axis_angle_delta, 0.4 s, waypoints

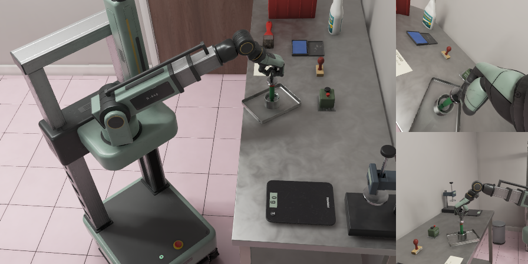R 296 560 144, 0 2 -100, 42 91 2, 0, tips 21 43 81, 18 44 123, 6 44 74, -10 41 66. Camera 1296 -431 1284, -60 37 -71, 61 79 -10

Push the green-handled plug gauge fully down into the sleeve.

position: 0.1 0.2 -0.1; rotation: -0.89 -0.42 0.20 0.5; thumb: 0.0 0.1 0.1; index: -0.1 0.5 0.1; middle: 0.0 0.0 0.0; ring: 0.0 0.0 0.0
